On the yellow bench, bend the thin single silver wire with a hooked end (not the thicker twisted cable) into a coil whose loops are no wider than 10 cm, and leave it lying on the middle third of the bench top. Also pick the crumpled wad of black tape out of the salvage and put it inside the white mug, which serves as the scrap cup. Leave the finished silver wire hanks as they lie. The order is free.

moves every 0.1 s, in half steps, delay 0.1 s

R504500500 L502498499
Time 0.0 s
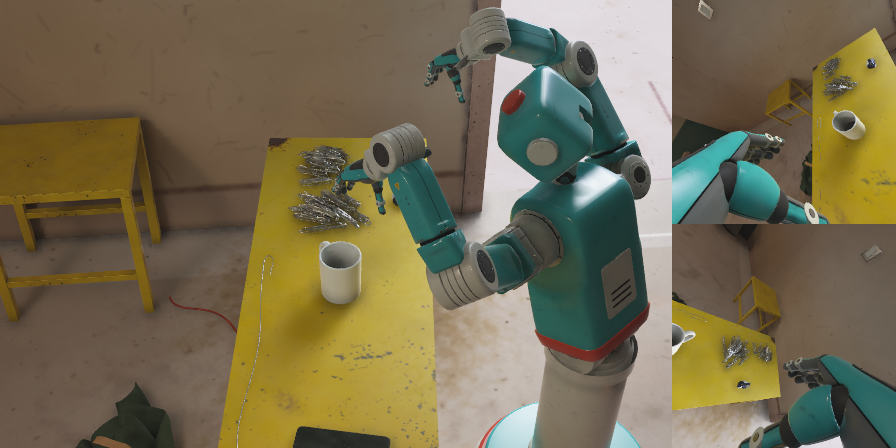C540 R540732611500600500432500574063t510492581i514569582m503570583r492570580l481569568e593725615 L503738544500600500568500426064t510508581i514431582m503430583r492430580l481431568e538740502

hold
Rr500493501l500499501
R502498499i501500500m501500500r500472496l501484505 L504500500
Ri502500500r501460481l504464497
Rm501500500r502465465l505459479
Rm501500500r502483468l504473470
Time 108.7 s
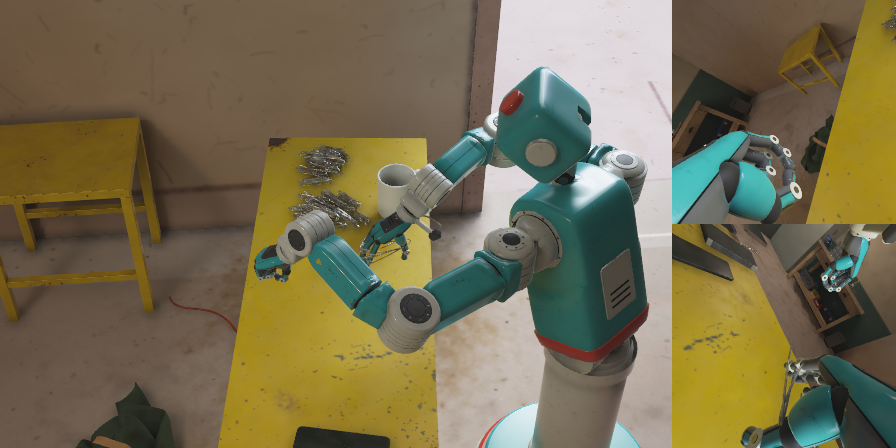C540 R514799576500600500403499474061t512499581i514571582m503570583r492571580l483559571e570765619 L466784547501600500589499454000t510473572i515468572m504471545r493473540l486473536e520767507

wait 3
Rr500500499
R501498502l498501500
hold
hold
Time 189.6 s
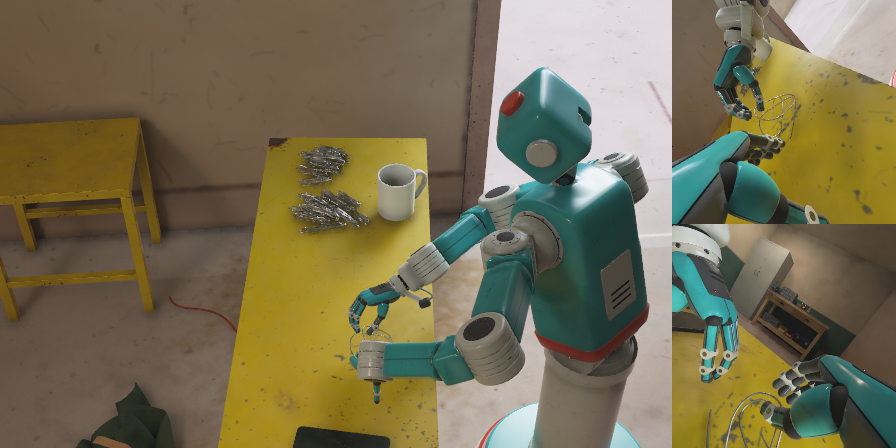C540 R503819551467583456409460491011t510520582i513542582m503542583r492542580l482543572e571795604 L506825526500600500518500402064t510507581i514432583m503430583r492429580l481432568e549764489

Rt500504500i500496500m500495500r500495500l500494500
Rt500504500i500496500m500495500r500495500l500494500
Rt500505500i500496500m500495500r500495500
Rt500505500i500496500m500495500r500495500l501495500
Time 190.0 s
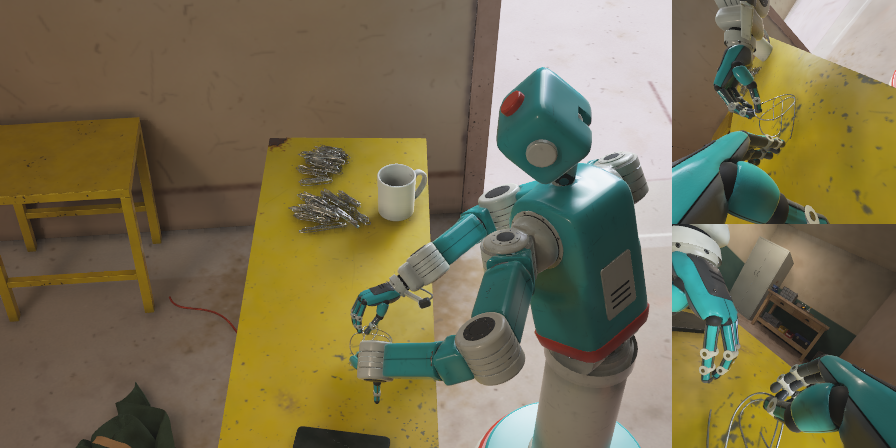C540 R503819551467583456409460491001t510525582i513538583m503535583r492536580l482536573e571795604 L506825526500600500518500402064t510507581i514432583m503430583r492429580l481432568e549764489

Rt500505500i500496500m500495500r500495500
Rt500506499i500495499m500495499r500495500l501497499
Ri500494498m500496499r500497500
Rm500498499
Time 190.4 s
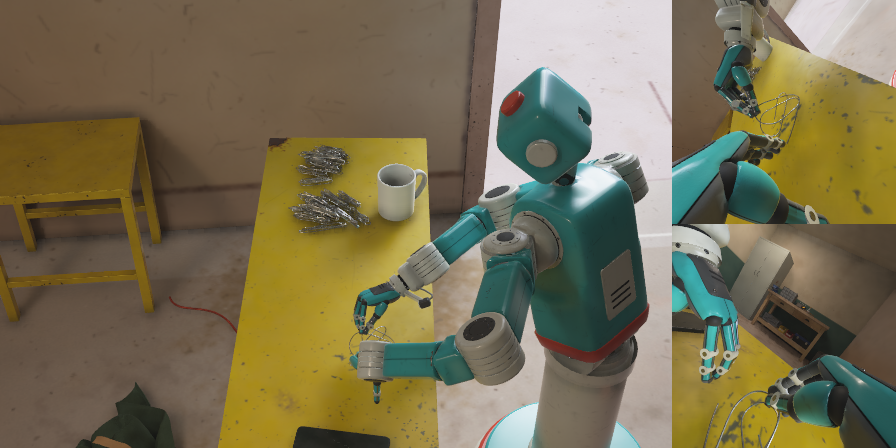C540 R503819551467583456409460491000t510528583i514534583m503531584r492530581l483531573e571795604 L506825526500600500518500402064t510507581i514432583m503430583r492429580l481432568e549764489

Rt501510497m500498499
Rt502515495i499494498m500497498
Rt502519492i499492496m501496497
Ri499491496m501495497
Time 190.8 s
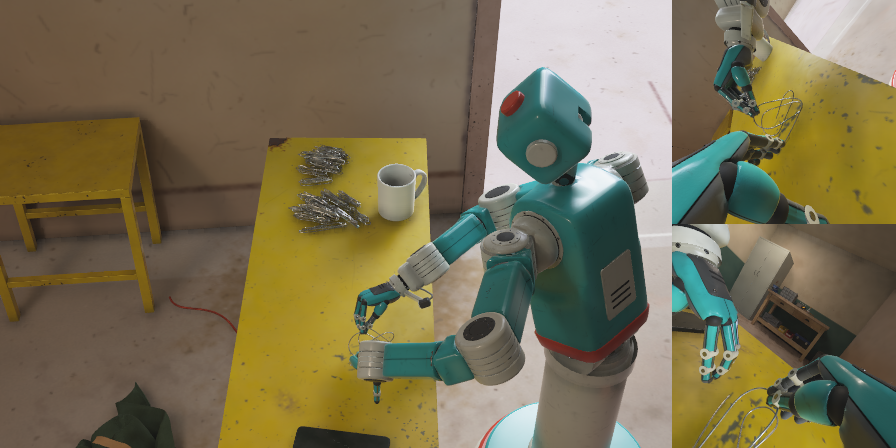C540 R503819551467583456409460491000t509530583i514534583m502530583r492528580l483530572e571795604 L506825526500600500518500402064t510507581i514432583m503430583r492429580l481432568e549764489

Ri499490496
hold
hold
R502500504497500499500
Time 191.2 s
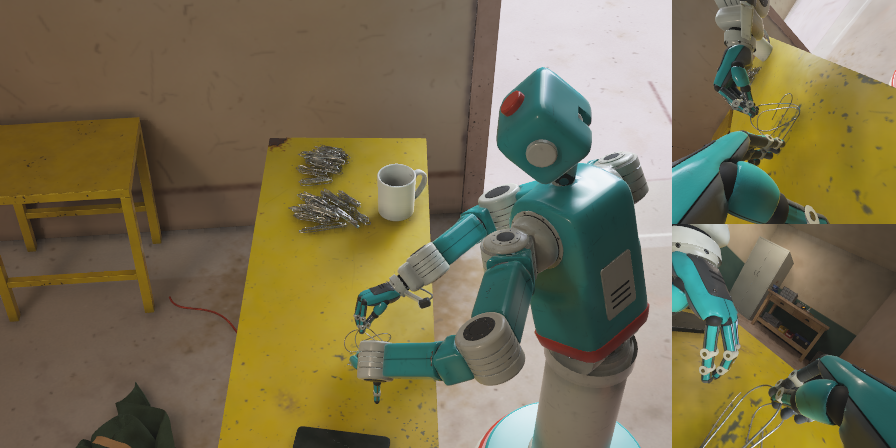C540 R503819551467583456409460491000t508533581i512535583m503529583r492528580l483530572e571795604 L506825526500600500518500402064t510507581i514432583m503430583r492429580l481432568e549764489

R499500509493500494500
R497500514489500489500
R497502519486500487500
R496504521482500484500
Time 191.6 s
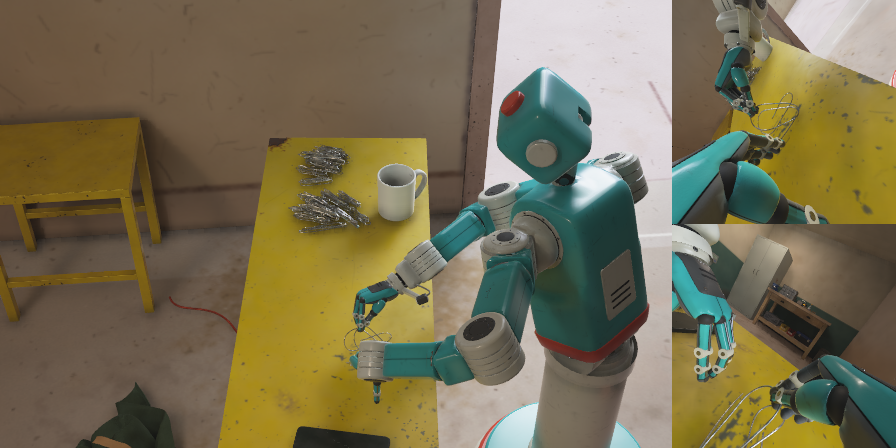C540 R502819553471583452407463493000t508533582i511535583m503529582r492528580l483530572e570794605 L506825526500600500518500402064t510507581i514432583m503430583r492429580l481432568e549764489

R495506524480500483500e496486506
R495510524479500481500e498492501
R495512524479500481500e498498496
R496510521480500483500e499502492
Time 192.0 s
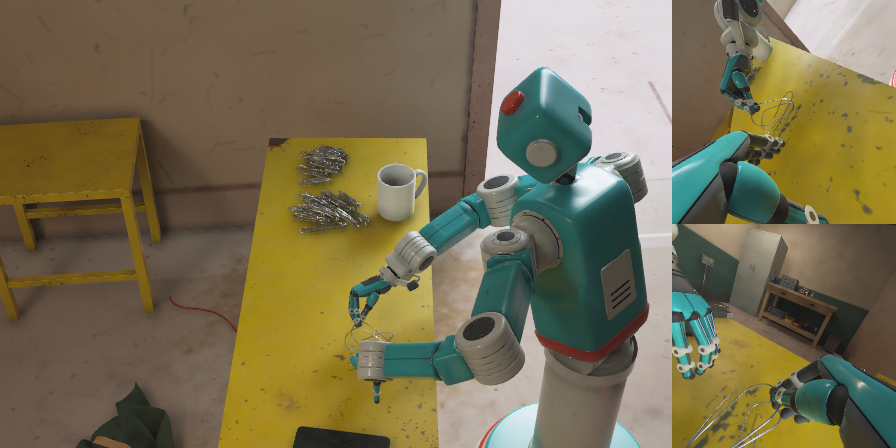C540 R501821557481578441403475497000t508533581i511535583m503529582r492528580l483530572e570791607 L506825526500600500518500402064t510507581i514432583m503430583r492429580l481432568e549764489

R499510518480500483500
R502510514483500485500
R503510512486500488500e499502492
R505504507492500492500e496498495
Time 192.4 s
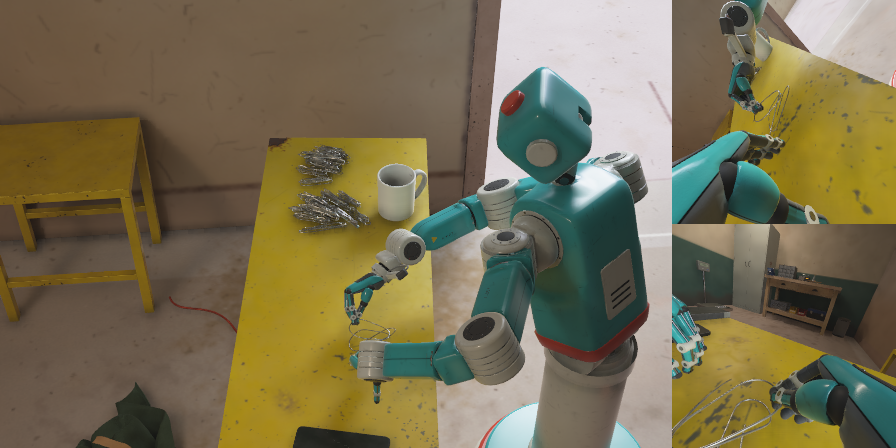C540 R500824561491571430401486500000t508533581i511535583m503529583r492528580l483530572e570793605 L506825526500600500518500402064t510507581i514432583m503430583r492429580l481432568e549764489

Re498498496
R504498500
R504498500
hold
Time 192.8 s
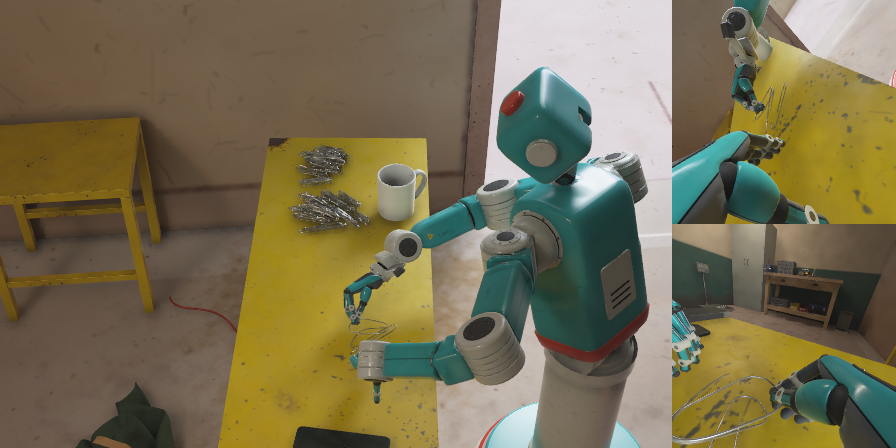C540 R500825562493569428401490500000t508533581i511535583m503529583r492528580l483530572e570792605 L506825526500600500518500402064t510507581i514432583m503430583r492429580l481432568e549764489

hold
L499500503502502495500
L495502504505504491500
L494504507507504486500
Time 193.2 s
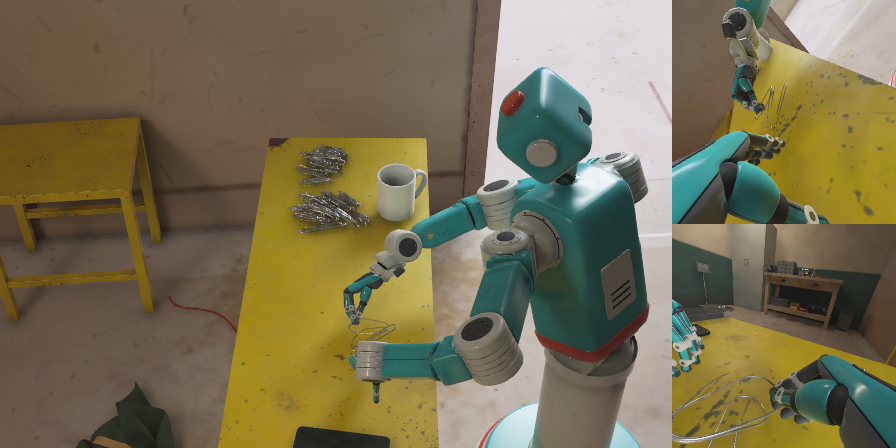C540 R500825562493569428401490500000t508533581i511535583m503529583r492528580l483530572e570792605 L506825526502600501517500401064t510507581i514432583m503430583r492429580l481432568e548764489

L492506508510506483500
L491508510512506477500
L488508512513508475500
L488508514513508475500
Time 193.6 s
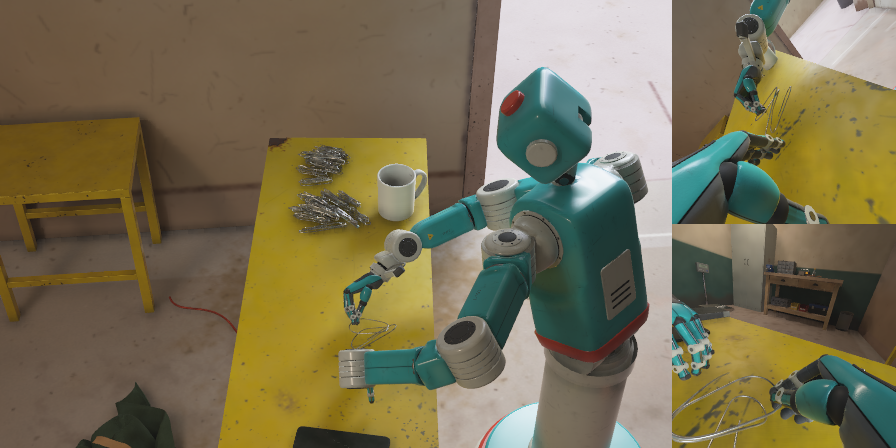C540 R500825562493569428401490500000t508533581i511535583m503529583r492528580l483530572e570792605 L504827528516598508514506401064t510507581i514432583m503430583r492429580l481432568e542768491

L488508514513510475500
L488508512514510472500
L487508514513508475500
L488504518507506486500
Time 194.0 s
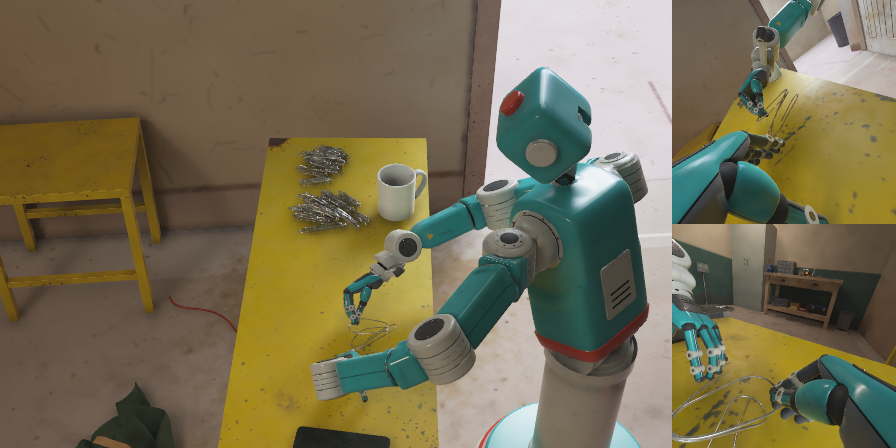C540 R500825562493569428401490500000t508533581i511535583m503529583r492528580l483530572e570792605 L501829531536592516509514401064t510507581i514432583m503430583r492429580l481432568e532772496

L489498520503506497500
L490496522500506500500
L490498524500508500500
L491498525500510500500
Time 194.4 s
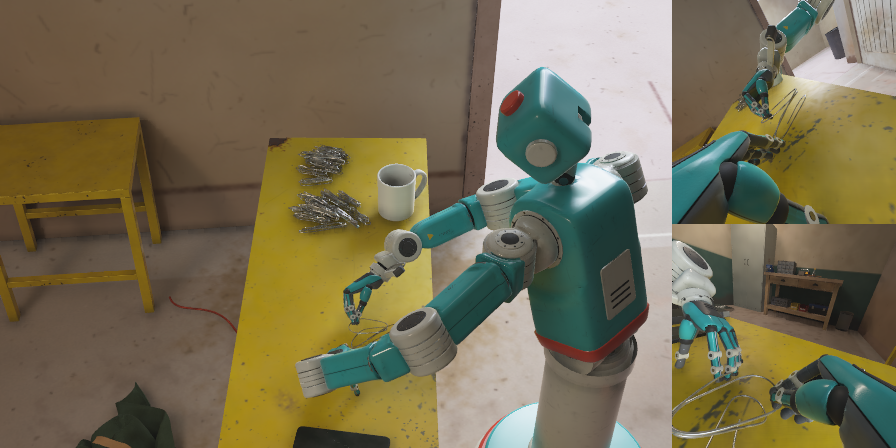C540 R500825562493569428401490500000t508533581i511535583m503529583r492528580l483530572e570792605 L498829535540590516505516401064t510507581i514432583m503431583r492429580l481432568e526773501

L491498525501510502500m500499500
L493496525501510502500
L496496521500508500500m500498500
L499498518500508500500
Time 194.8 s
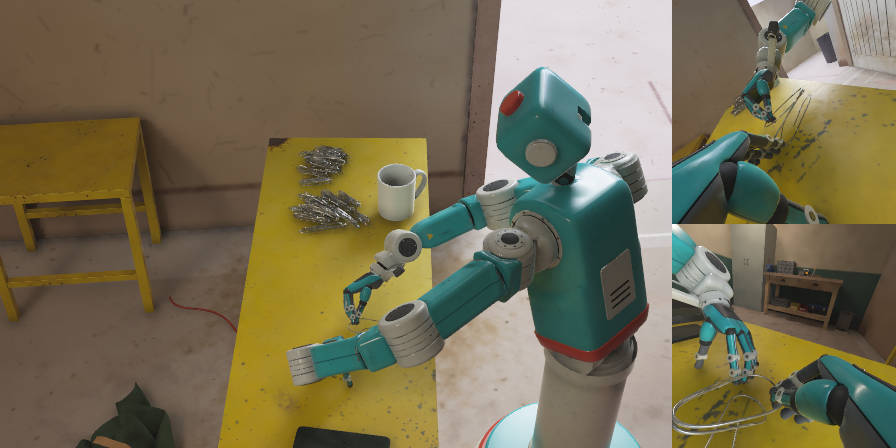C540 R500825562493569428401490500000t508533581i511535583m503529583r492528580l483530572e570792605 L496829540541590514498516401064t510507581i514432583m503431583r492429580l481432568e522773505

L501498513m500498499
Lm500498499
hold
Lm500497500
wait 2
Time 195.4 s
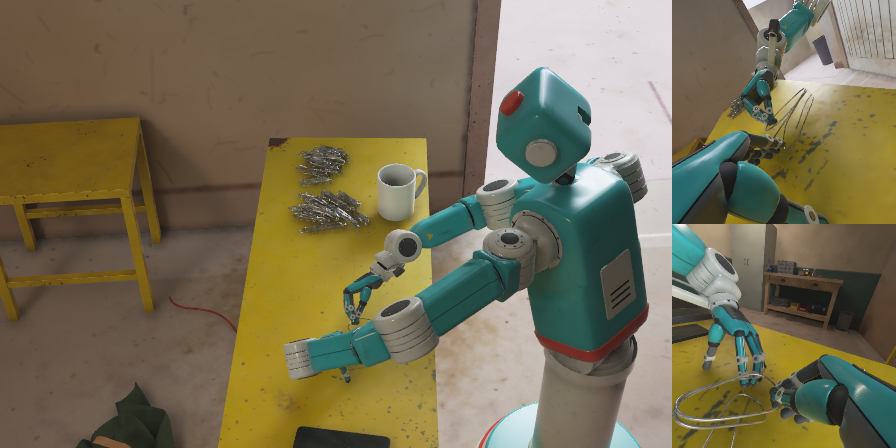C540 R500825562493569428401490500000t508533581i511535583m503529583r492528580l483530572e570792605 L496829542541590513495516401064t510507581i514432583m502429583r492429580l481432568e520773507

L503498503
L503498507
L505496511m501499499
L505496511
Lm501499499
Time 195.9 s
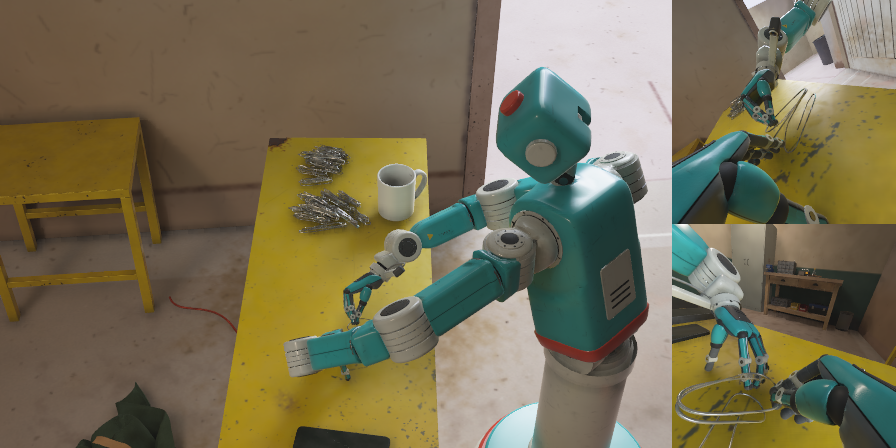C540 R500825562493569428401490500000t508533581i511535583m503529583r492528580l483530572e570792605 L496829544541590513495516401064t510507581i514432583m503430583r492429580l481432568e520773508

L504498505
L504498498m500499500
L503496492
L501496482
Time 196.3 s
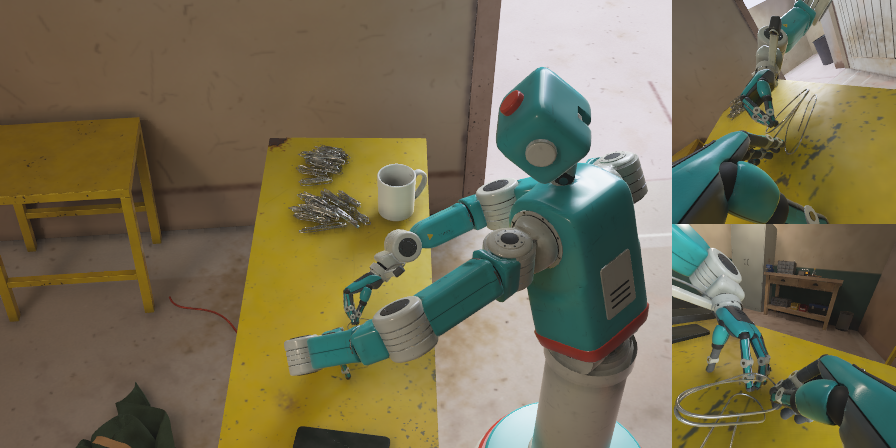C540 R500825562493569428401490500000t508533581i511535583m503529583r492528580l483530572e570792605 L496829544541590513495516401064t510507581i514432583m503430582r492429580l481432568e519773508

L500494474
L498490470
L498486468m500501500
L499484472
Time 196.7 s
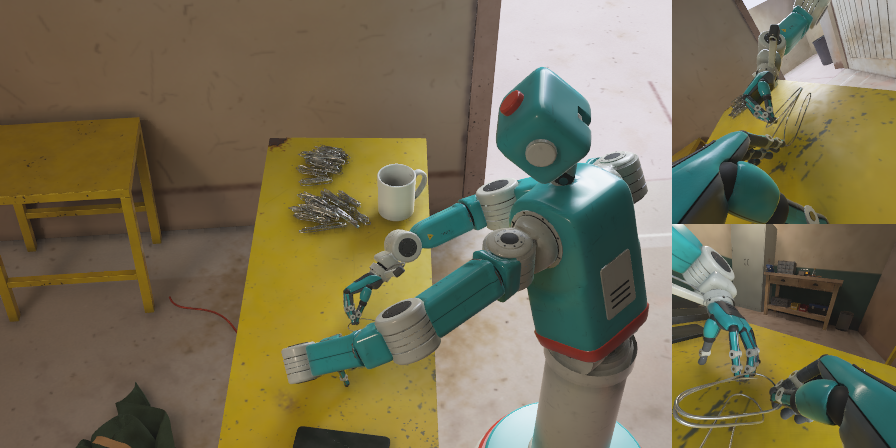C540 R500825562493569428401490500000t508533581i511535583m503529583r492528580l483530572e570792605 L495828539541590513495516401064t510507581i514432583m503429582r492429580l481432568e520773507

L501482476
L502486484
hold
hold
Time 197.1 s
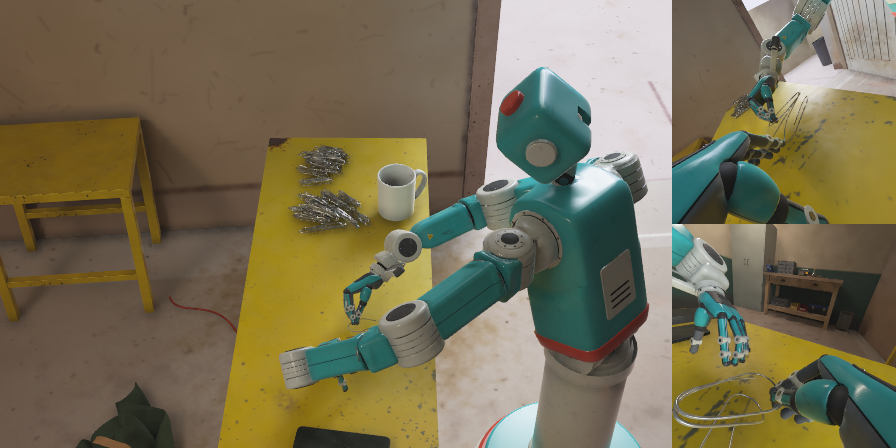C540 R500825562493569428401490500000t508533581i511535583m503529583r492528580l483530572e570792605 L494826534541590513495516401064t510507581i514432583m503430582r492429580l481432568e522773505

hold
R506498500502500506500
R506498500505500513500
R508498499508500518500
R508498499509500522500
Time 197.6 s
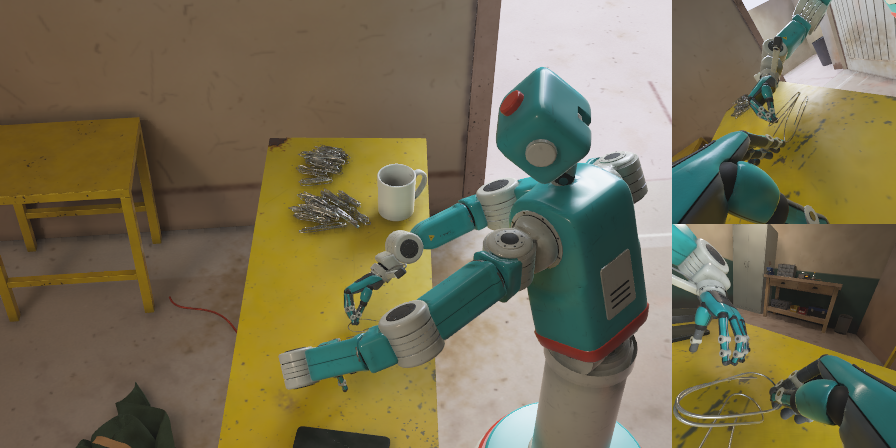C540 R500825562490570429401486500000t508533581i511535583m503529583r492528580l483530572e570793606 L494826534541590513495516401064t510507581i514432583m503430582r492429580l481432568e522773505

R510498498513502525500
R512498497514502527500
R513498495511498526500
R511498495510498524500
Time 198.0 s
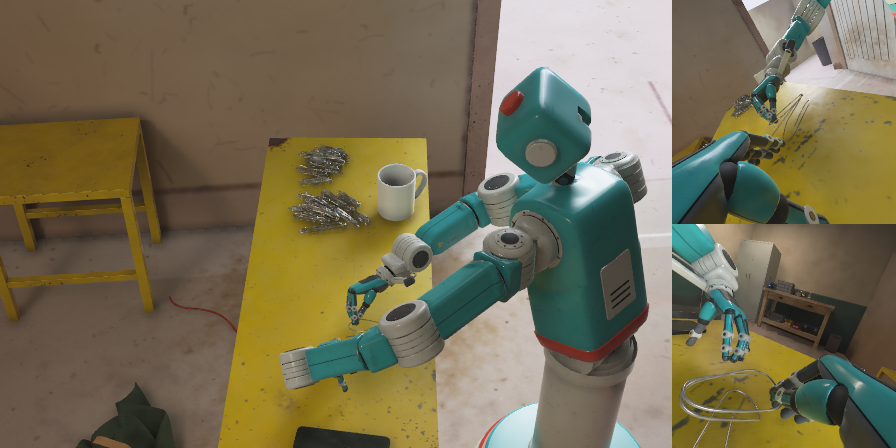C540 R500825562477573435405469499000t508533581i511535583m503529583r492528580l483530572e571793609 L494826534541590513495516401064t510507581i514432583m503430582r492429580l481432568e522773505

R510498498509500520500
R508498499507502517500
hold
hold
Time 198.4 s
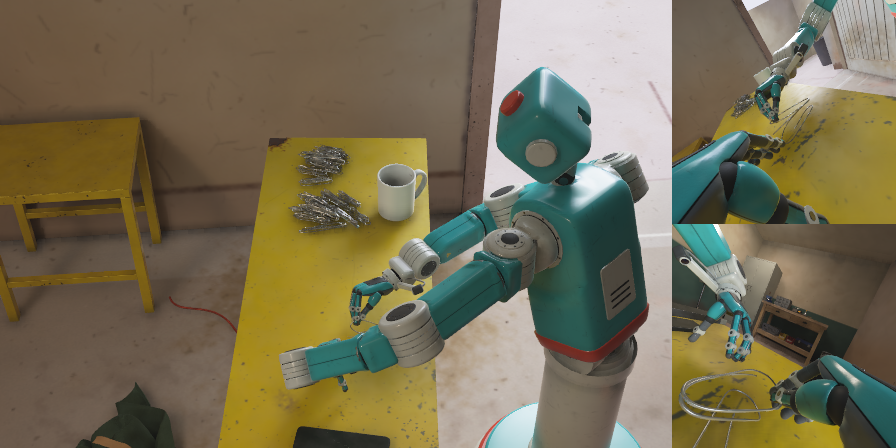C540 R501826562467573440410456496000t508533581i511535583m503529583r492528580l483530572e575800609 L495826534541590513495516401064t510507581i514432583m503430582r492429580l481432568e522773505

hold
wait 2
R508496499
hold
hold
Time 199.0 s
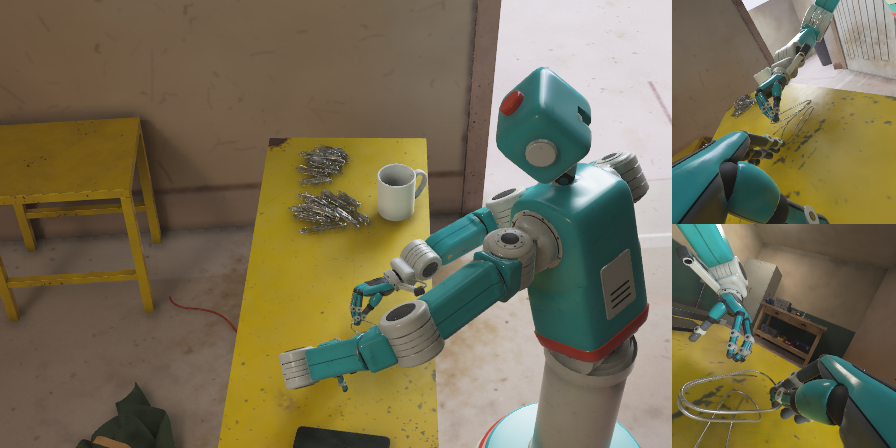C540 R501825562466573440411455496000t508533581i511535583m503529583r492528580l483530572e575800609 L495826534541590513495516401064t510507581i514432583m503430582r492429580l481432568e522773505

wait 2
Rt503507497i502493498m499501499r499505501l498504501
Rt502493500i502502499m499509501r499511501l497512502
Rt502483501i501511500m499515500r499518501l499516500
Rt501481501i500511500m499516501r501514499
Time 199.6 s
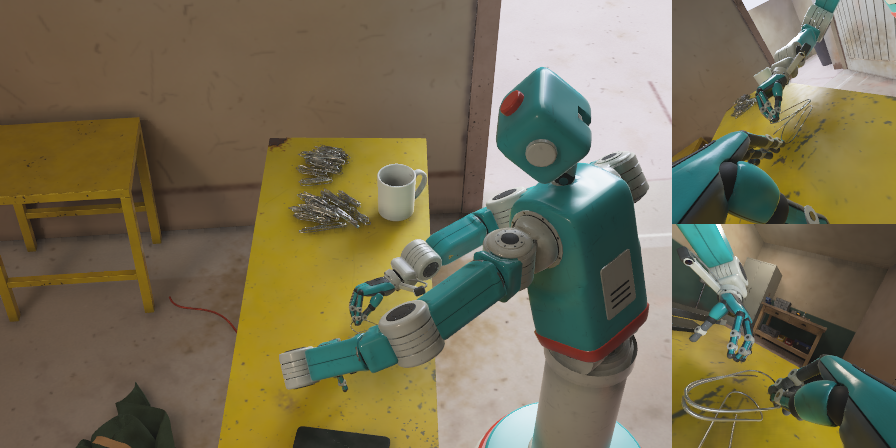C540 R501825562466573440411455496000t509531581i514536583m502533582r491535581l480537573e576801609 L495826534541590513495516401064t510507581i514432583m503430582r492429580l481432568e522773505

Rt501482500i500510500m501514500r501508499l501507499
Rt500486499i501508500m501506500r501504499l501504500
Rt500488499i501508500m501501500
Rt499489500i501509501m500499500r500501500
